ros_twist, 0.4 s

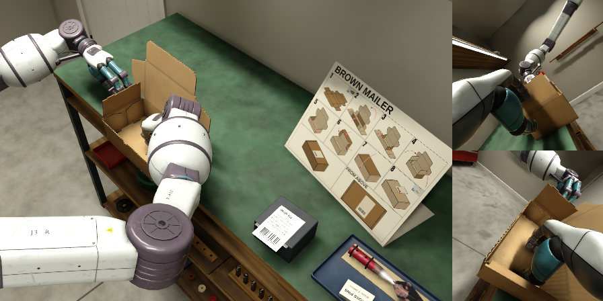R 739 -28 864, 7 0 -100, 1 100 0, 56, tips 21 20 153, 30 97 154, 6 96 155. L 752 188 952, 9 -66 -75, 1 75 -66, 56, tips 21 -20 153, 30 -96 154, 6 -96 154. Base. Camera 243 -848 1866, 46 50 -73, 73 -69 -1

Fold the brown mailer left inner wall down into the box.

right_twist: {linear: {x: 0.000, y: 0.000, z: 0.000}, angular: {x: 0.00, y: 0.00, z: 0.00}}
right_gripper: {position: 0.062}
right_thumb: {thumb_x: 0.000, thumb_y: 0.000, thumb_z: 0.000}
right_index: {index_x: 0.002, index_y: -0.001, index_z: -0.001}
right_middle: {middle_x: 0.000, middle_y: 0.000, middle_z: 0.000}
left_twist: {linear: {x: 0.000, y: -0.094, z: -0.050}, angular: {x: 0.00, y: 0.00, z: 0.00}}
left_gripper: {position: 0.057}
left_thumb: {thumb_x: 0.000, thumb_y: 0.000, thumb_z: 0.000}
left_index: {index_x: 0.000, index_y: -0.003, index_z: 0.002}
left_middle: {middle_x: 0.000, middle_y: 0.001, middle_z: 0.003}
cmd_vel: {linear: {x: 0.000, y: 0.000}, angular: {z: 0.000}}
